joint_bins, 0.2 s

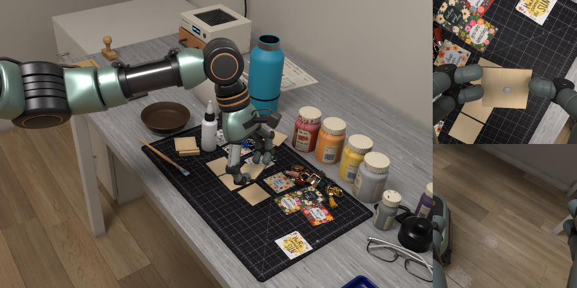R joints -16 49 81 119 -69 -30, 393 -344 745, 30 83 -46, 95 -21 24, 126, tips 0 -75 146, 12 74 147, -12 74 147. L joints 30 46 66 52 -85 52, 581 554 845, 34 -12 -93, -37 -93 -2, 43, tips 0 32 130, 12 -29 131, -12 -29 131. Torso joints 646. Camera 607 -136 1444, -12 78 -61, 98 18 3

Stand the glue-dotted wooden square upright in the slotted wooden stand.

127 129 129 128 129 128 255 128 128 128 128 128 128 128 128 128 126 129 130 130 128 129 58 128 128 128 128 128 129 128 128 128 128
